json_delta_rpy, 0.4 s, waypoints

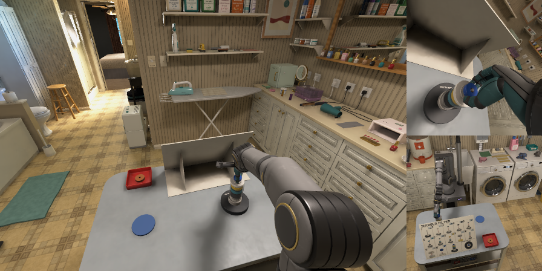R 524 -115 1018, -1 2 -100, 88 -48 -2, 25, tips 12 20 104, 18 59 105, 3 58 105. Base. Camera 27 139 1538, 84 -19 -51, -22 -98 0

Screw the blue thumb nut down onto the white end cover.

{"arm": {"position": {"x": 2.3, "y": -0.4, "z": 1.2}, "rotation": {"roll": -1.1, "pitch": -0.7, "yaw": -59.2}, "grip": 0.13, "thumb": {"thumb_x": 3.2, "thumb_y": 5.8, "thumb_z": -0.9}, "index": {"index_x": -0.7, "index_y": -5.8, "index_z": -1.0}, "middle": {"middle_x": 0.1, "middle_y": -1.6, "middle_z": -0.5}}, "base": {"forward": -0.1, "left": 0.1, "turn_left": 0.0}}
